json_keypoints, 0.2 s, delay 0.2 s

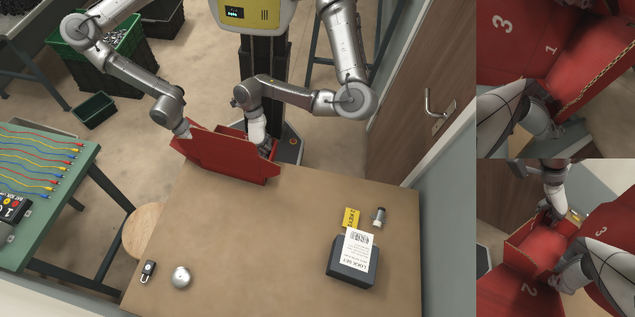R 506 -68 902, -2 0 -100, 14 99 0, 0, tips 17 42 134, 18 55 135, 7 49 68, -11 47 60. L 416 140 886, -24 44 -87, -97 -8 23, 29, tips 15 -28 135, 18 -100 138, 7 -47 81, -11 -43 71. Base. Camera 1036 279 1808, -49 -21 -84, -28 96 -7
{"right": {"points": [508.0, -67.9, 1022.0, 504.2, -77.8, 902.1, 507.0, -58.0, 902.0], "thumb": [17.2, 42.2, 133.6], "index": [18.1, 54.9, 134.8], "middle": [7.0, 48.8, 67.6], "ring": [-10.9, 47.1, 60.3]}, "left": {"points": [445.0, 87.2, 990.1, 392.3, 137.5, 891.7, 439.5, 141.5, 880.5], "thumb": [14.9, -28.5, 134.6], "index": [18.4, -99.5, 137.9], "middle": [6.9, -47.3, 80.6], "ring": [-10.9, -43.2, 71.3]}, "base": [0.0, 0.0, 0.000]}

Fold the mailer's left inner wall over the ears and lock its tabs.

{"right": {"points": [508.2, -68.3, 1020.6, 504.4, -78.4, 900.6, 507.2, -58.6, 900.6], "thumb": [20.3, 69.6, 121.5], "index": [23.9, 28.1, 120.3], "middle": [7.0, 48.0, 68.2], "ring": [-10.9, 47.2, 60.3]}, "left": {"points": [444.8, 87.4, 985.8, 392.0, 137.5, 887.4, 438.2, 141.5, 876.3], "thumb": [15.5, -29.2, 134.6], "index": [17.4, -99.1, 138.0], "middle": [6.0, -47.3, 80.3], "ring": [-10.9, -43.3, 71.2]}}
